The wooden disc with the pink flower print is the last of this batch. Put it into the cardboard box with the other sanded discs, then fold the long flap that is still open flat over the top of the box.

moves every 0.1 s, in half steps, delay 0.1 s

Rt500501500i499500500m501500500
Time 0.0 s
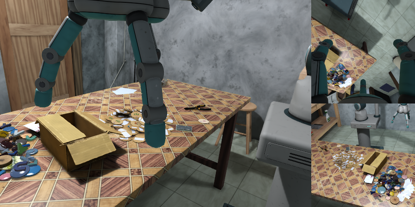C519 R492530328500600500450500414185t500394679i591553679m409553679e586441376

R506504513500504500500t500512500i490494500m510494500
R515512531501512498500
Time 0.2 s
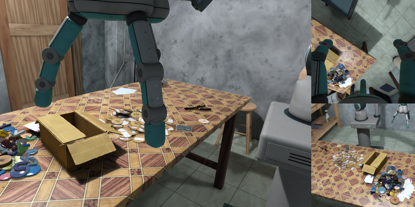C519 R492531328500600500449500414185t500395679i590552679m410552679e586441376

R525520555501522498500t500510499i491495499m509495499
R533528578503530495500t500507499i491495499m509495499
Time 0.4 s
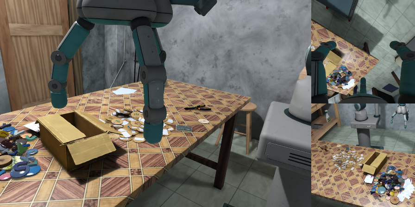C519 R494532333501600501444501417169t500406679i582547679m418547679e587440377

R539532589503534495500t500506500i490494500m510494500
R542534592503534495500t500506500i490494500m510494500
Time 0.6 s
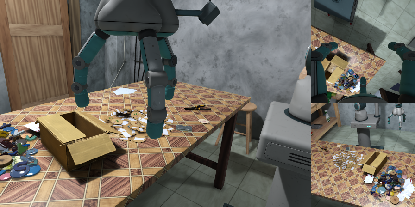C519 R498536342503600501434503425158t500410679i576544679m424544679e590438381

R542534594505534494500t500506500i489494500m511494500
R542534594504536493500t500507500i490494500m510494500
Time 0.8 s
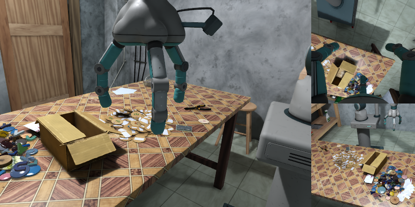C519 R503540353505600501425504434146t500414679i570541679m430541679e594435386

R542534594504536493500t500508500i490494500m510494500
R542534592505536494500t500508500i490494500m510494500
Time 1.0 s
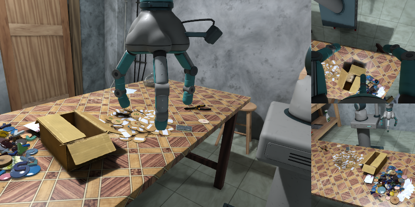C519 R508544363508600501416507446133t500418679i564537679m436537679e597434390

R542536592505534494500t500509500i490494500m510494500
R541534594505534494500t500509500i490494500m510494500
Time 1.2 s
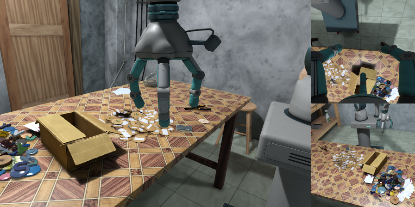C519 R513548374510600501410509458120t500424679i558533679m442533679e600433394

R542534594505536494500t500509500i490494500m510494500
R542534592505536494500t500509500i490494500m510494500
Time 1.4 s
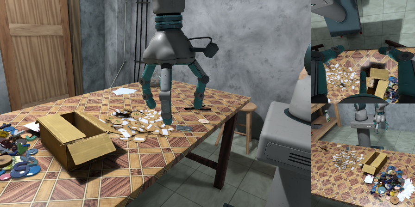C519 R517552384512599501405512471107t500429679i552530679m448530679e602432397

R542536592505534494500t500512500i490494500m510494500
R542536594505534494500t500512500i490494500m511494500
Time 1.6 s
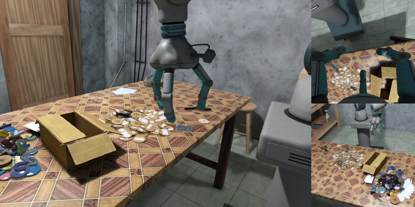C519 R522556395514599500402514484094t500435679i546526679m454526679e604431399

R542534594503536495500t500512500i495498500m505498500
R542534594503536495500t500512500i496498500m504498500
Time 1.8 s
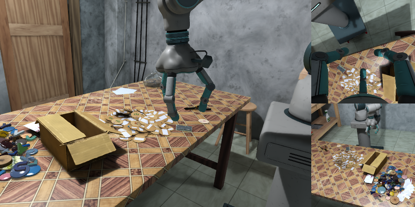C519 R527560405516599499401516498079t500443679i540523679m460523679e605431401

R541534594500534494500t500512500i497499500m502499500
R541534594498534494500t500503499i493496498m507496498
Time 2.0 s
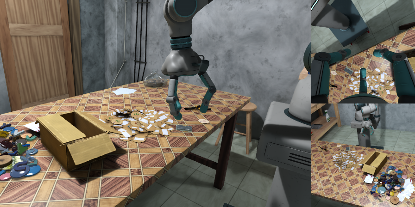C519 R532564416518598496402518512072t500451679i539522679m462522679e605431404

R542536594498534494500t500512496i481488493m519489493
R542536594500534494500t500505499i495497499m505497499
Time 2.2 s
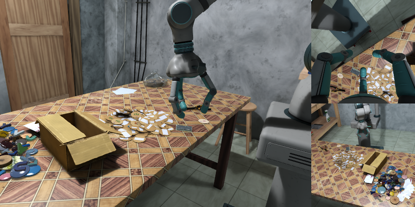C519 R536567426519598492405521525064t500454678i534520678m466520678e604432407

R541534594500536494500t500513497i490494496m510494496
R541534594499536496500t500497503i511506504m489506504
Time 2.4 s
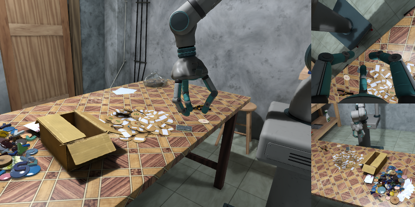C519 R541572436520597488410523537048t500461677i527515676m473516676e602433410

R542536594499534496500t500495502i510506503
R542536594498534494500
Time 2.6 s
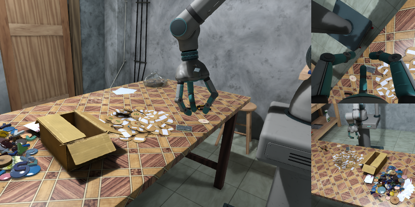C519 R546575447520597484417525549051t500462678i529517677m471517677e599434414

R541534596498534494500
R541534596500534494500
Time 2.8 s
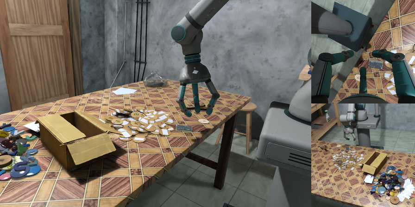C519 R551579457519596480425528560064t500458679i536521678m464521679e596436420

R541536594500534494500
R542536594499536496500
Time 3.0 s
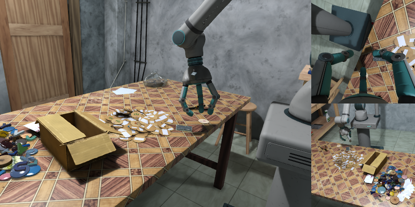C519 R556583468519595476434530569065t500457679i536521679m464521679e594439427

R542534594499534496500
R540534592500532494500
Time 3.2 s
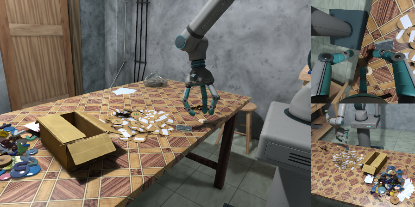C519 R560587478516595472445532577065t500457679i537521679m464521679e592443434

R533530578500528494500
R525522557499520496500
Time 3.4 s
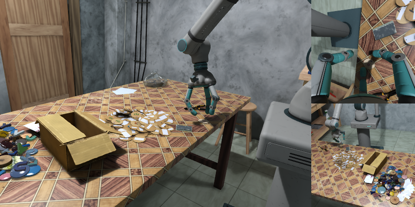C519 R565591488515594470456534583065t500457679i537521679m464521679e591447442

R512512534501512498500
R504504513502504499500
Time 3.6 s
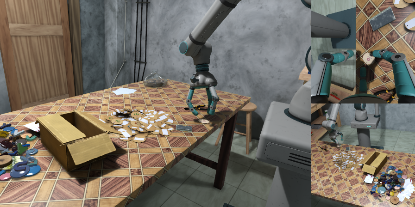C519 R567593493514594468462535586065t500457679i537521679m464521679e591450448

hold
hold
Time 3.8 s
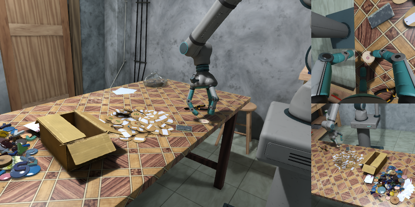C519 R567593494514594468463535586065t500457679i537521679m464521679e591451449

R499498498
hold
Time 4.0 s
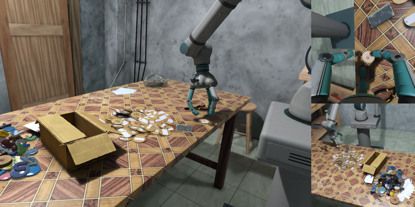C519 R567593494514594468462534586065t500457679i537521679m464521679e591451449

hold
R500502500
R501512498
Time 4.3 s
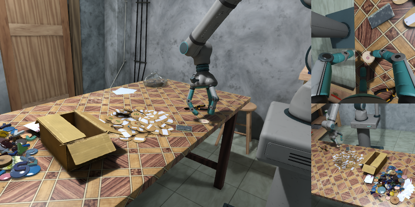C519 R567593494514594468462534586065t500457679i537521679m464521679e591451449

R503522495
R505524494
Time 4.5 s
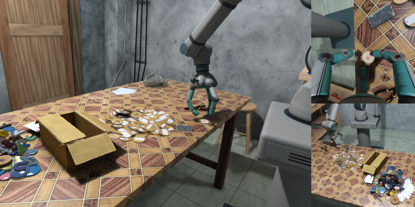C519 R567594493514594468462534586065t500457679i537521679m464521679e590451449

R505520494
R503516495
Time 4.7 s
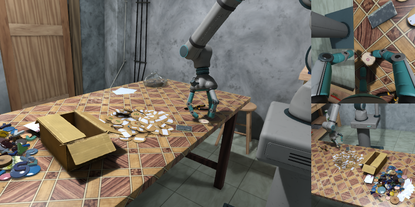C519 R568597493514594468462534586065t500457679i537521679m464521679e590452450

R501514498
hold
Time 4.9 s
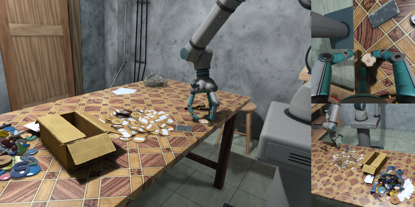C519 R568599492514594468462535586065t500457679i537521679m464521679e589453450

hold
hold
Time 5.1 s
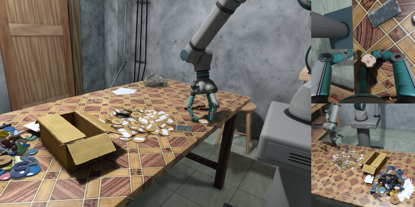C519 R568600492514594468462535586065t500457679i537521679m464521679e589453451

hold
R500502500
R500504500
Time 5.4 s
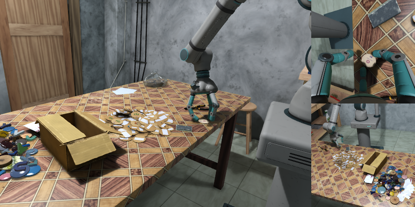C519 R568600492514594468462534586065t500457679i537521679m464521679e589453451

hold
hold
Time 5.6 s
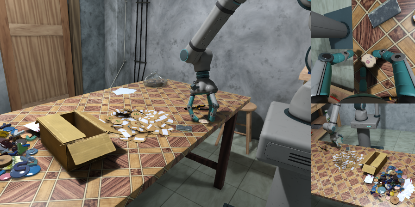C519 R568601492514594468462534586065t500457679i537521679m464521679e589454451

hold
R500502500
R500504500
hold
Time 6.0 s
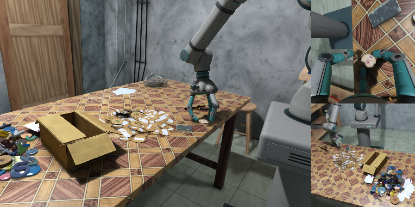C519 R568601492514594468462534586065t500457679i537521679m464521679e589454451

hold
Rt500511500i490495500m510495500
hold
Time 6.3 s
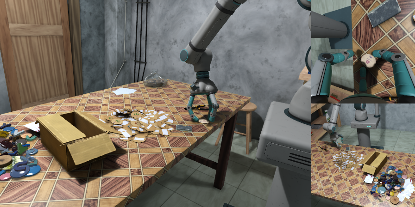C519 R568601492514594469462534586064t500458679i536521678m464520679e589454451

Rt500511500i490494500m510495500
Rt500507497i491495496m510495496
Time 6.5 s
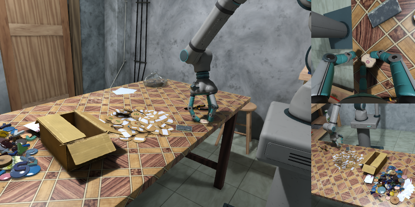C519 R568601492514594469462534586047t500467679i529517679m471516679e589454451

Rt500515492i478488488m522488488
Rt500522488i467483479m533482479
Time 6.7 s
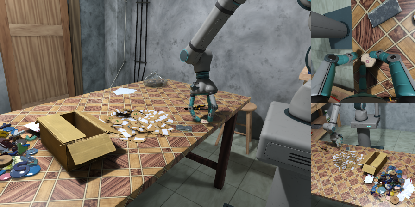C519 R568601492514594469462534586042t500472677i529514679m471514679e589454451

Rt500517491i468486481m532485480
Rt500508496m533490481
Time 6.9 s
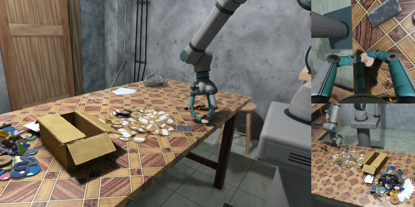C519 R568601492514594468462534586029t500487669i529506677m471505677e589454451

Rt500498502i471495485m529496485
Rt500493504i475497488m525501489
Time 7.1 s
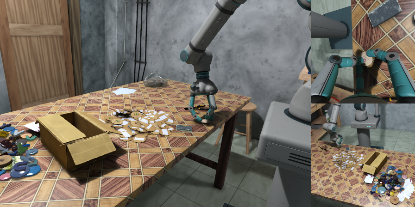C519 R568601492514594468462534586026t500491667i529505677m471501676e589454451

R500498500t500492505i478499491m522503492
R500494500t500493504i481500492m519504493
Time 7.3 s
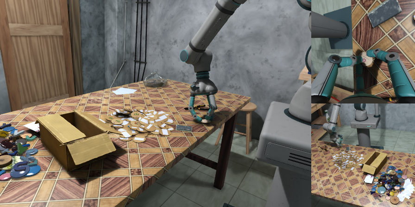C519 R568601492514594468462534586029t500486670i529505677m471501676e589454451

R499486502t500495503i482501493m518505494
R497480505i483500493m517504494
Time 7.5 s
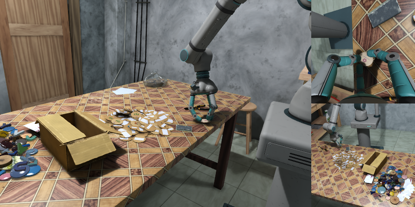C519 R568600492514594468462534586032t500482673i530507677m471504676e589454451

R496474507m517502494
R497470509i481498493m518500493
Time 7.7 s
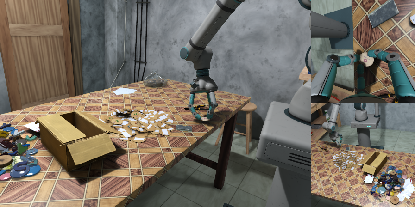C519 R568598493514594468462534586034t500480674i530508677m471507677e589453450

R497470509t500501499i480497491m519498492
R498476507t500502499i479497491m520498492
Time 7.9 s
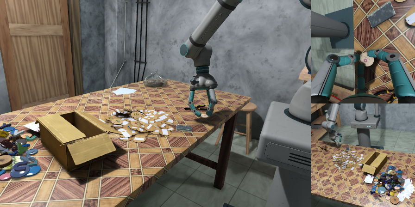C519 R567594494514594469462534586034t500480674i530509678m472507677e590451449

R499484504
Ri478496490m521498491
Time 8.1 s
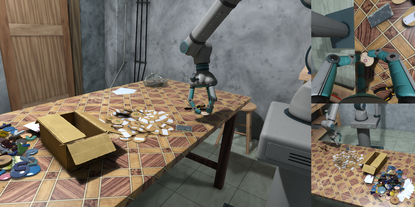C519 R567592495514594469462534586033t500481673i530508678m472507677e591450449

hold
Ri479497491m520498491
Rm520498492
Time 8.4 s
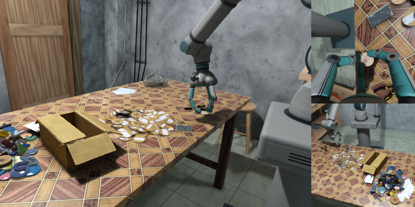C519 R567592495514594468462534586033t500482673i530508678m472507677e591450449

R490494495500502500500t500499500i480497491m519498492
R474486483500504500500m519499492
R454474470500506500500i480497492
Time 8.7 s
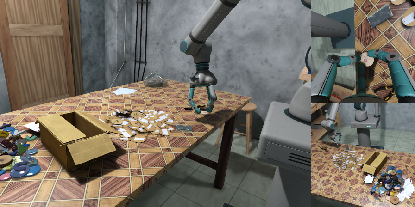C519 R566591494514594468463534586033t500482673i530508678m472507677e591450448

R433464457500510500500t500501500i479497491m520498491
R420458449500512500500t500502499i477496490m522497490
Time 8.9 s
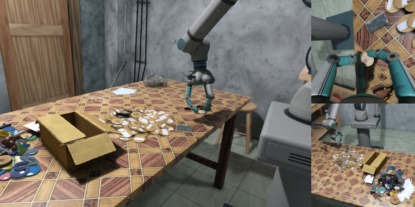C519 R561589491513594468465534587033t500481673i530508678m471507677e590449446

R418456447501512502500t500503499i477495489
R418458447501514502500t500501499i477496490
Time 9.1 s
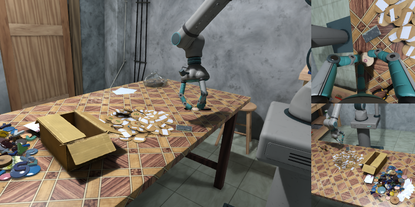C519 R552584485512594468469534589033t500482673i530508678m471507677e589447441

R417456445500516500500i478496490m521497490
R417464445500518500500t500499501i479497491m520498491
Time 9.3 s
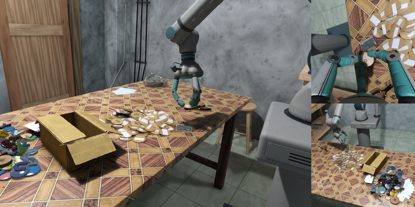C519 R543579479510594469473533591032t500483672i530508677m472507677e588445437

R413474445501522502500t500498501
R412484443501528502500t500499500i478496490m521498491
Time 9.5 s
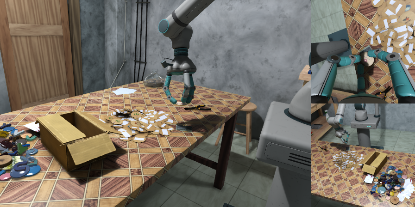C519 R534575473508595469480532592032t500483672i530508677m472507677e587444434

R412490443501532502500i479497491
R410496443501534502500
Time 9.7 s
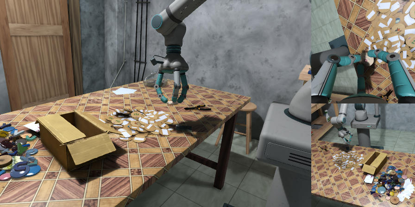C519 R524573467505595469489532594033t500482672i530508677m472507677e585444431

R410496441502536499500t500502500i477495490m522497490
R410496441502536499500t500503499i475494488m524496489
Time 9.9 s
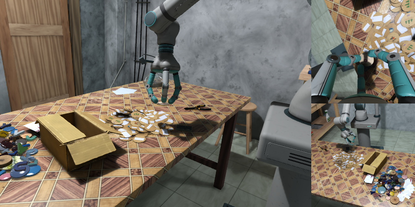C519 R514572460500595469502531595033t500482672i530508678m472507677e582444428

R410496443502536501500m524496488
R410498443502536501500t500501500i476496489m523497490
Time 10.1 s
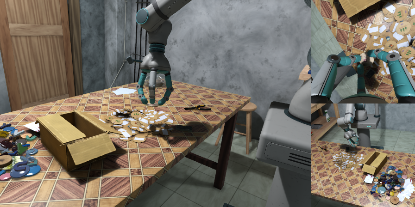C519 R503572453497595470515530594032t500483672i530508677m471506677e579445426

R410496441501534502500t500498501i478497490m522498491
R410496441501534504500t500497501i479498491m520499491
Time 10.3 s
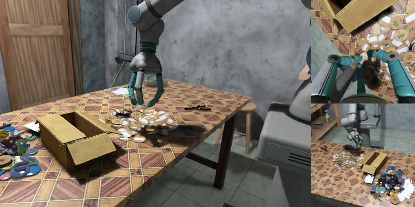C519 R493572447493596472528529592031t500485671i530507677m471506677e576446423

R412496443502536501500t500497501i480498492m519499492
R412498443502536501500t500497501i481499492
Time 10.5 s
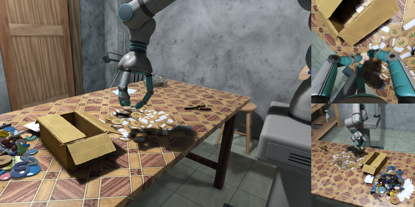C519 R483571440489596474540528587032t500483672i530508677m471506677e573448420

R410498443502534501500t500499501i480498492m520499492
R415502446502530501500t500501500i478497491m521498491
